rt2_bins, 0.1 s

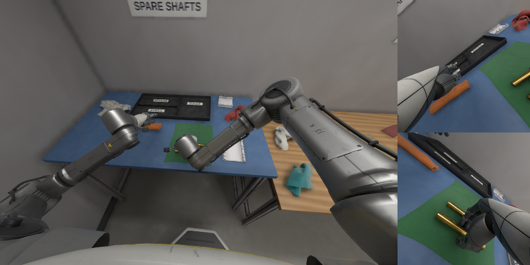R 532 96 18, 0 0 -100, 100 1 0, 27, tips 15 29 134, 25 72 135, 7 73 136, -12 73 131. L 572 306 113, 9 0 -100, -100 1 -9, 38, tips 30 -104 102, 29 -155 105, 5 -162 115, -19 -156 105. Base. Head 5 48. Camera 134 9 628, 66 6 -75, 9 -100 0

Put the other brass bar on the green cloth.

0 128 128 132 128 128 128 187 128 128 128 128 128 128 128 128 128 128 128 128 128 128 128 128 128 128 161 128 128 128 128 128 128 128 128 128 128 128 128 128 128 128 128 128
